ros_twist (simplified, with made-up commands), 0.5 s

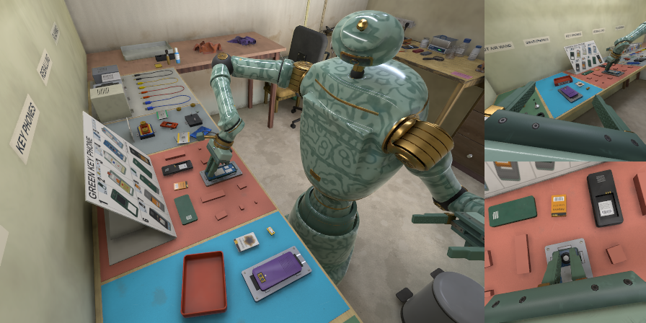R 521 -179 32, 46 -1 -89, -3 -100 0, 17. L 218 403 209, 86 -51 -7, -49 -77 -40, 110. Base. Camera 719 467 675, -35 -66 -66, -89 46 0

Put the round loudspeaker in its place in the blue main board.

right_twist: {linear: {x: -0.001, y: -0.001, z: 0.001}, angular: {x: 0.00, y: 0.00, z: 0.00}}
right_gripper: {position: 0.032}
left_twist: {linear: {x: 0.000, y: 0.000, z: 0.000}, angular: {x: 0.00, y: 0.00, z: 0.00}}
left_gripper: {position: 0.110}
cmd_vel: {linear: {x: 0.000, y: 0.000}, angular: {z: 0.000}}
